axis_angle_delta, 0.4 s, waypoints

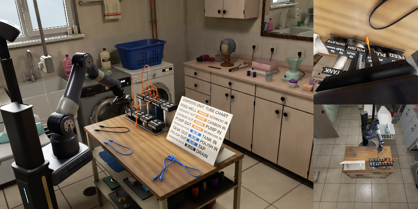R 616 -35 143, 32 -20 -93, -6 97 -24, 28. Base. Camera -859 -1200 935, 78 50 -37, 51 -86 -6

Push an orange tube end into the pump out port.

position: 1.5 -1.2 -8.2; rotation: -0.54 0.78 -0.31 1.3
base: 0.0 0.0 0.0
